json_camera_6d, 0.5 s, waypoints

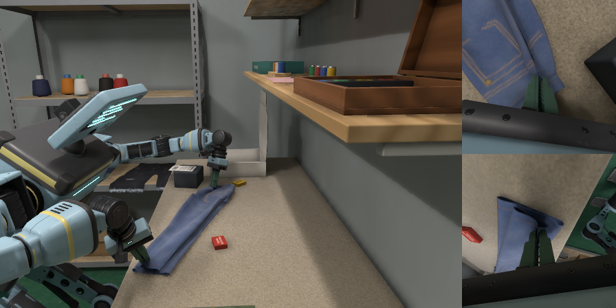R -242 290 933, 24 73 64, -88 44 -18, 4. L -78 135 1479, -19 98 0, -46 -9 88, 4. Base. Camera 561, -1 -96 -27
{"right": {"position": [-0.242, 0.290, 0.933], "rotation": [0.411, 0.521, -0.748, -0.880, 0.440, -0.176], "gripper": 0.004}, "left": {"position": [-0.078, 0.135, 1.479], "rotation": [-0.865, -0.165, -0.473, -0.465, -0.088, 0.881], "gripper": 0.004}, "base": [0.000, 0.000, 0.000]}

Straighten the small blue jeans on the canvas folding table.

{"right": {"position": [-0.245, 0.287, 0.931], "rotation": [0.411, 0.521, -0.748, -0.880, 0.440, -0.176], "gripper": 0.017}, "left": {"position": [-0.079, 0.133, 1.481], "rotation": [-0.865, -0.165, -0.473, -0.465, -0.088, 0.881], "gripper": 0.016}, "base": [0.000, 0.000, 0.000]}
